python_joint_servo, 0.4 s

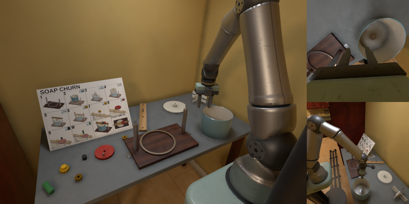R joints 8 22 -16 116 9 43 0, 453 -168 964, 0 0 -100, -49 -87 0, 42. Torso joints 539. Camera -114 441 1401, 78 -41 -47, -46 -89 1
arm.servo_j([0.145, 0.392, -0.282, 2.026, 0.152, 0.744, -0.008])
arm.gripper.move(0.042)
torso.move(0.539)

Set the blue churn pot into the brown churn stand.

arm.servo_j([0.158, 0.423, -0.276, 2.039, 0.169, 0.700, -0.017])
